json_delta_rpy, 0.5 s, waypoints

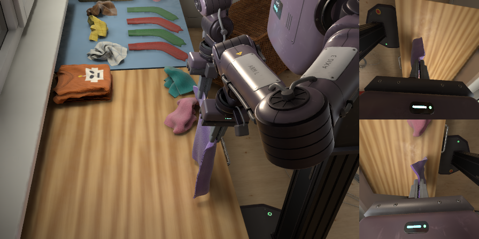R 295 -79 1034, 13 7 -99, -99 -5 -14, 3. L 295 101 1032, 13 -20 -97, 99 0 13, 3. Base. Camera 502 819 1717, -12 -75 -65, -99 14 3

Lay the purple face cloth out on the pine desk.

{"right": {"position": {"x": -2.1, "y": -0.9, "z": -1.4}, "rotation": {"roll": 0.2, "pitch": 0.3, "yaw": -3.0}, "grip": 0.01}, "left": {"position": {"x": -2.2, "y": 0.5, "z": 0.2}, "rotation": {"roll": 1.7, "pitch": -0.4, "yaw": -0.1}, "grip": 0.00}, "base": {"forward": 0.0, "left": -0.1, "turn_left": 0.0}}
